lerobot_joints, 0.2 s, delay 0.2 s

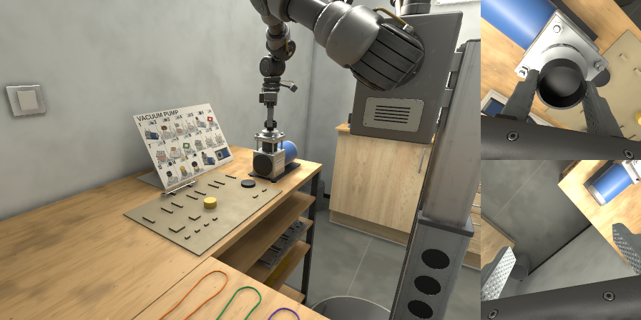R joints 170 37 -125 119 -83 60 -173, 338 -302 532, 0 0 -100, 53 85 1, 110. L joints 122 -12 -126 94 -45 29 -138, 476 -45 228, 0 0 -100, -42 91 0, 48. Torso joints 820. Base. Camera -8 886 444, 53 -78 -34, -83 -56 0
{"right_j1.pos": 169.8, "right_j2.pos": 37.2, "right_j3.pos": -125.5, "right_j4.pos": 119.3, "right_j5.pos": -83.3, "right_j6.pos": 60.4, "right_j7.pos": -172.6, "right_grip.pos": 100, "left_j1.pos": 122.1, "left_j2.pos": -12.4, "left_j3.pos": -125.8, "left_j4.pos": 93.6, "left_j5.pos": -45.1, "left_j6.pos": 28.6, "left_j7.pos": -137.7, "left_grip.pos": 44, "t1.pos": 819.9, "forward.pos": 0.0, "left.pos": 0.0, "turn_left.pos": 0.0}

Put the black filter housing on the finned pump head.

{"right_j1.pos": 169.8, "right_j2.pos": 37.1, "right_j3.pos": -125.4, "right_j4.pos": 119.4, "right_j5.pos": -83.2, "right_j6.pos": 60.4, "right_j7.pos": -172.4, "right_grip.pos": 100, "left_j1.pos": 123.0, "left_j2.pos": -12.6, "left_j3.pos": -126.9, "left_j4.pos": 94.2, "left_j5.pos": -43.3, "left_j6.pos": 29.0, "left_j7.pos": -145.9, "left_grip.pos": 40, "t1.pos": 819.8, "forward.pos": 0.0, "left.pos": 0.0, "turn_left.pos": 0.0}
